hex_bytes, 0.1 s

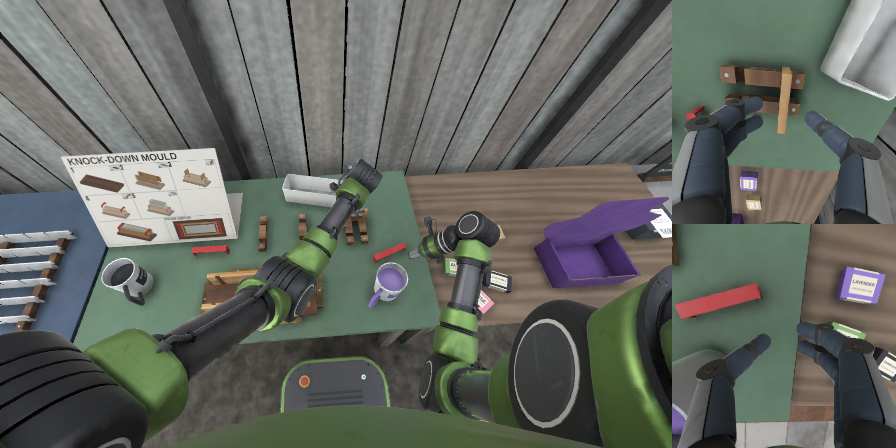R 275 798 373, 4 96 28, 96 -11 25, 28, tips 0 -23 146, 12 22 146, -12 22 146. L 65 781 543, 0 100 0, -8 0 100, 46, tips 0 32 145, 12 -31 147, -12 -31 147. Base. Camera 1704, 0 86 51, 100 0 0

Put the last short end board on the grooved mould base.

800800800800800800C5A800800800800800800800800800800803808800800800AC08007CC80180084280180083F7FD800800800
